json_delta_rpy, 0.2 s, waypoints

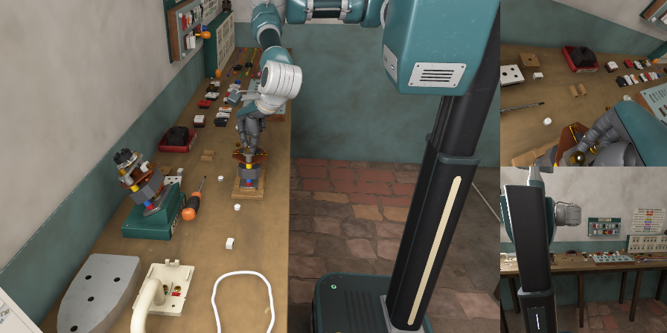R 431 84 935, 0 1 -100, 60 -80 -1, 3, tips 14 34 124, 16 60 125, 7 44 67, -10 40 59, -21 40 53. Base. Camera 347 924 1375, 8 -86 -51, -100 -10 0

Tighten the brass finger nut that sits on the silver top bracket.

{"arm": {"position": {"x": 0.3, "y": -0.3, "z": -0.4}, "rotation": {"roll": -0.4, "pitch": -0.5, "yaw": -8.5}, "grip": 0.04, "thumb": {"thumb_x": 0.2, "thumb_y": -1.1, "thumb_z": 0.0}, "index": {"index_x": -1.1, "index_y": -0.6, "index_z": -0.1}, "middle": {"middle_x": 0.0, "middle_y": 0.0, "middle_z": 2.2}, "ring": {"ring_x": 0.0, "ring_y": 0.0, "ring_z": 2.2}, "little": {"little_x": 0.0, "little_y": 0.0, "little_z": 1.2}}}
